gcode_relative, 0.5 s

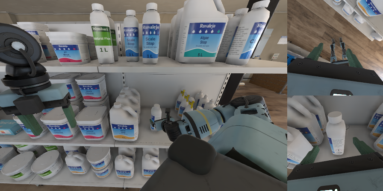R 404 -493 182, 77 -49 -41, -49 -86 11, 110. L 432 -20 419, 0 0 -100, -41 -91 0, 75. Camera 106 -63 628, 64 -61 -46, -69 -73 0

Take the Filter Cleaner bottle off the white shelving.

T1 G91 G1 X4.7 Y-3.5 Z-37.2 A-5.9 B-18.3 C-5.7 S110.0
